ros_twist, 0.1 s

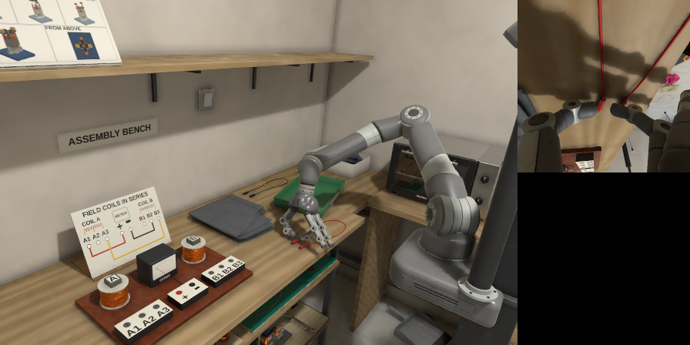R 532 68 20, -10 34 -94, -100 -2 9, 20, tips 0 -23 158, 30 125 157, 0 20 160, -30 125 157. Base. Camera -103 1121 743, 58 -73 -36, -77 -64 5

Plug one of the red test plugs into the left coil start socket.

twist: {linear: {x: 0.002, y: 0.000, z: -0.050}, angular: {x: 0.00, y: 0.00, z: 0.00}}
gripper: {position: 0.020}
thumb: {thumb_x: 0.000, thumb_y: 0.000, thumb_z: 0.000}
index: {index_x: 0.000, index_y: 0.000, index_z: 0.000}
middle: {middle_x: 0.000, middle_y: 0.000, middle_z: 0.000}
ring: {ring_x: 0.000, ring_y: 0.000, ring_z: 0.000}
cmd_vel: {linear: {x: 0.000, y: 0.000}, angular: {z: 0.00}}
